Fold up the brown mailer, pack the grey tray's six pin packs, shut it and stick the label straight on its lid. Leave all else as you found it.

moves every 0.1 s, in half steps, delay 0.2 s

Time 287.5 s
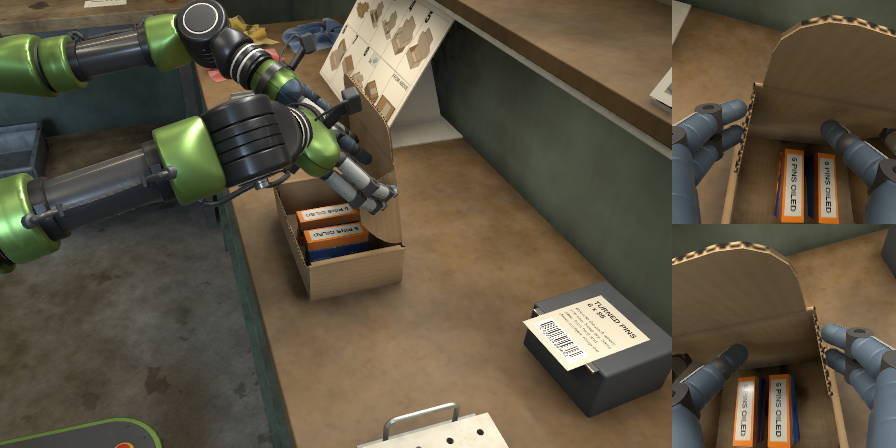C536 R512597407569563534529519406060t500462645i512538646m488540647e399569338 L503597440577563509527481406060t500539646i512462647m488461646e369569442

Rm500501500 Lm500499500
Rt500505500i500500501 Lt500495500i500505500
Rt500505500i500501500 Lt500495500i500499500
Rt500505500m500499500 Lt500495500i500500499m500501500
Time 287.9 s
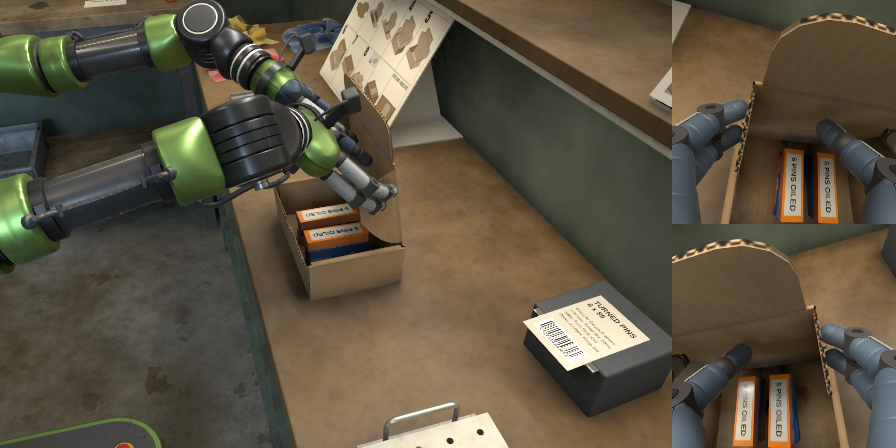C536 R512597407569563535529520406056t500466645i512536647m488541647e399569338 L502597440577563509527481406056t500535646i512464647m488459647e369570442

Rt500505500m500499500 Lt500495500i500501500m500501500
Rt500505500m500499500 Lt500495500i500501500m500501500
Rt500505500m500499500 Lt500495500i500500501m500501500
Rt500505500m500499500 Lt500495500i500501500m500501500
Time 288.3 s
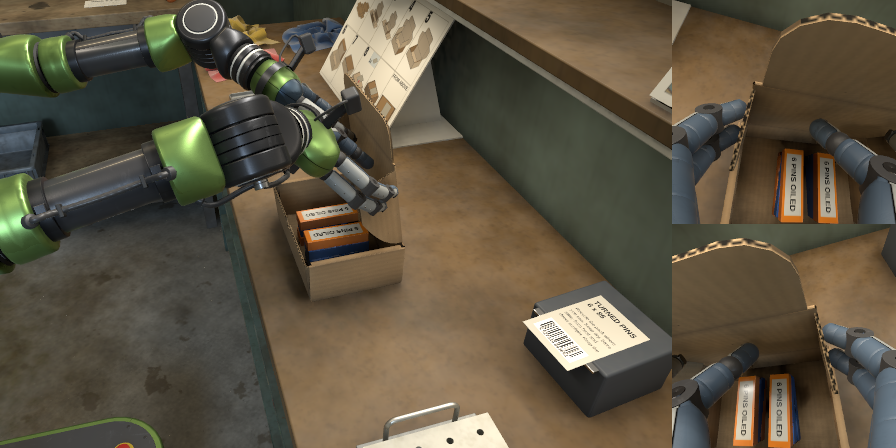C536 R512597407569563535529519406052t500471646i512538647m488543647e399569338 L502597440577563509527481406052t500529646i512463647m488458647e369570442

Rt500505500i500499500m500499500 Lt500495500i500501500m500501500
Rt500505500i500499500m500499500 Lt500494500i500501500m500501500
Rt500505500m500499500 Lt500495500m500501500
Rt500505500i500499500m500499500 Lt500495500m500501500
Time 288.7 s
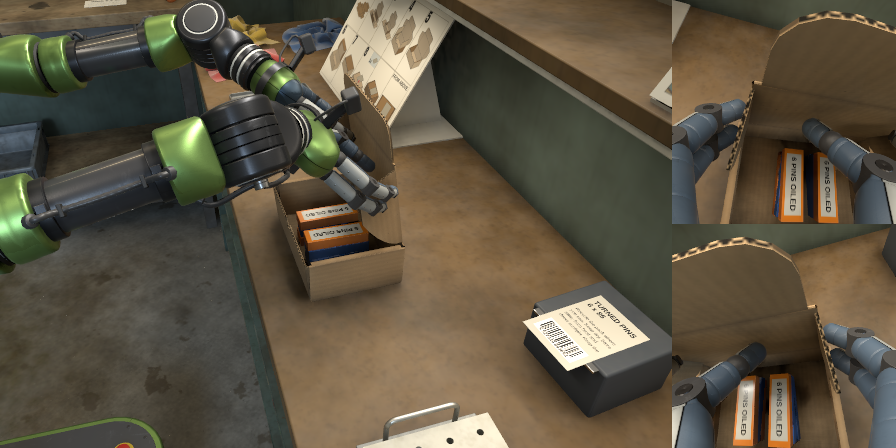C536 R512597407569563535529519406047t500478645i512539647m488544647e399569338 L502597440577563509527481406046t500523646i512462647m488456646e369570442

Rt500505500m500499500 Lt500495500i500501500m500501500
Rt500505500i500499500m500499500 Lt500495500
Rt500505500m500499500 Lt500494500m500501500
Rt500505500i500499500m500499500 Lt500494500i500500499m500501500
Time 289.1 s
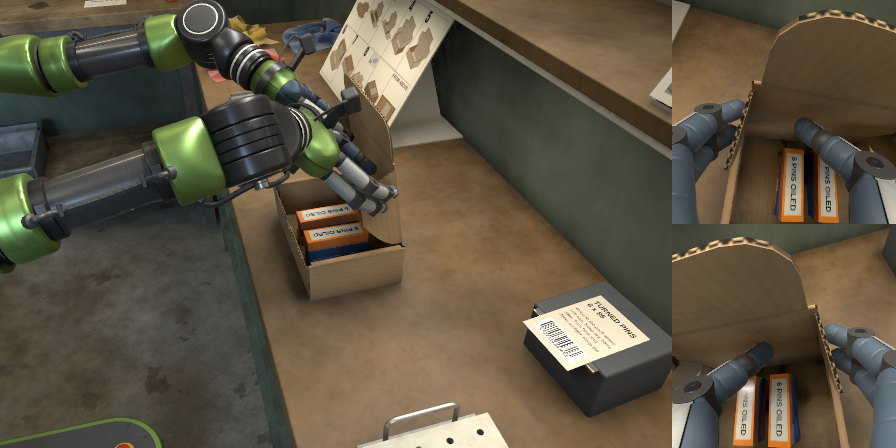C536 R512597407569563535529519406041t500484645i512539647m488545647e399569338 L502597440577563509526481405041t500516646i512462647m488455646e369570442

Rt500505500m500499500 Lt500494500
Rt500505500i500499500m500499500 Lt500494500m500501500
Rt500505500m500499500 Lt500499499i500501500
Rt500501500 Lt500493496i500507500m500508500
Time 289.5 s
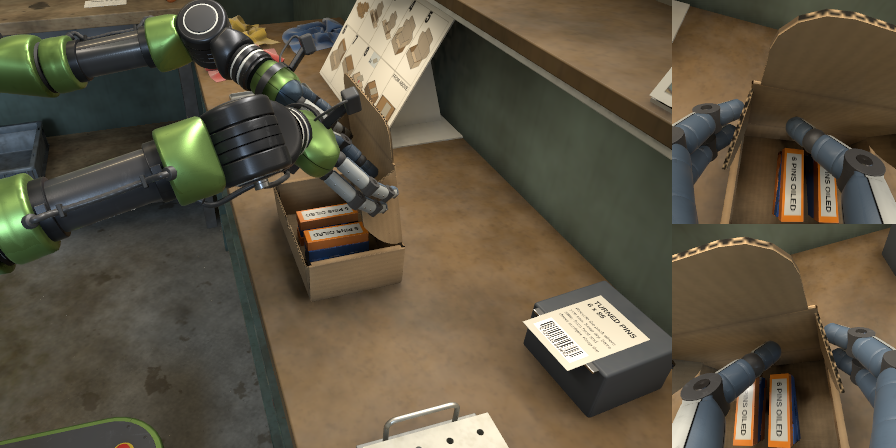C536 R512597407569563535529519406036t500490646i512539647m488545647e399569338 L502597440577563509526481405034t500509646i512461646m488455646e369570442

Rt500507496i500492499m500492500 Lt500484490i500516498m500517499
Rt500516490i500483497m500482498 Lt500476484i500525495m500526496
Rt500524483i500474494m500474496 Lt500481487i500524494m500524496
Rt500519487i500476494m500477496 Lt500487493i500524494m500520496
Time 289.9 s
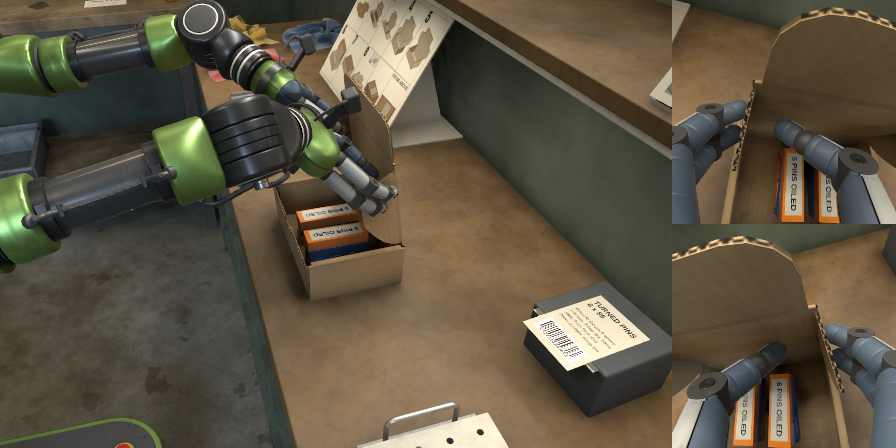C536 R512597407569563535529519406028t500496643i512538647m488544647e399569338 L502597440577564509527481405016t500497639i512466646m488462646e369570442

Rt500513493i500475494m500481496 Lt500491497i500523494m500517496
Rt500509497i500476494 Lt500490496m500518496
Rt500510496i500475494m500482496 Lt500489494i500524493m500519495
R497498505t500511494i500474493m500481495 Lt500489493i500525492m500520495
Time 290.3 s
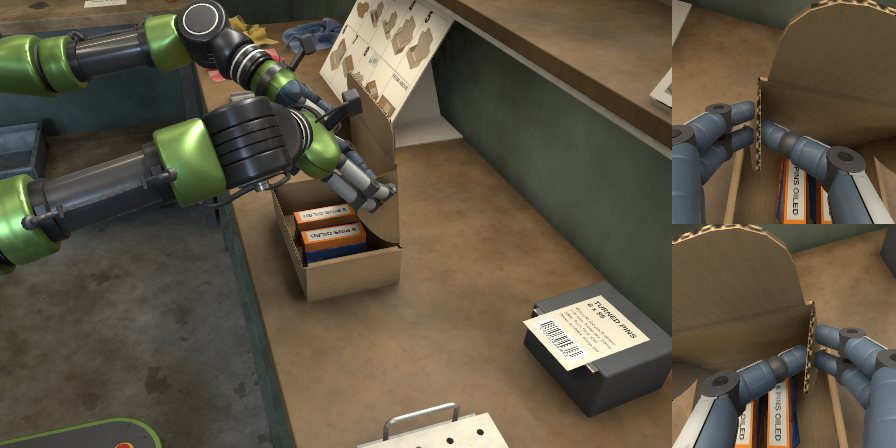C536 R512597406569563534529519406002t500512635i512531646m488530645e399569338 L502597440577564509527481406000t500488635i512471646m488470645e369570442

Rt500511493m500480495 Lt500489493
Rt500511492i500473492 Lm500521494
hold
Lt500489492
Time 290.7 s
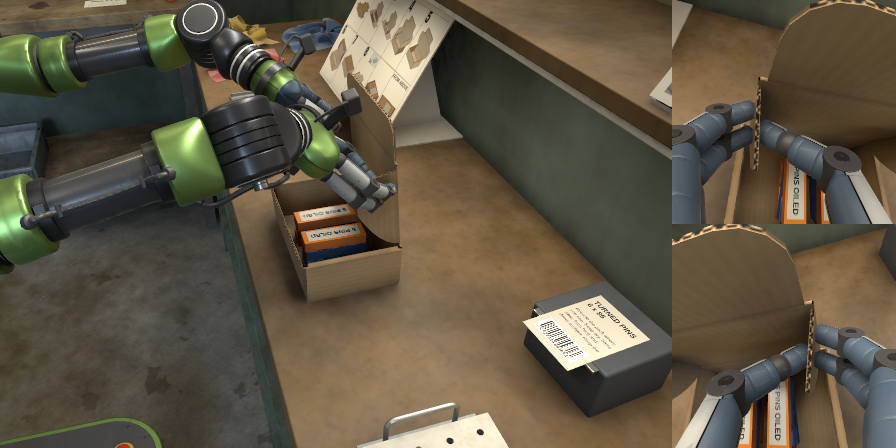C536 R512597406569563534529519406001t500513636i512531646m488530645e399569338 L502597440577564510527482406000t500487636i512470646m488469646e369570442

Rt500511492
hold
R491500502503498495500 L493500494500502492500
R482504497505500483500 L483504493505500483500
R473508493507500475500 L473508491507500475500
R469512492508500469500 L470512488508500469500
R467512493511498468500 L471514486509502467500
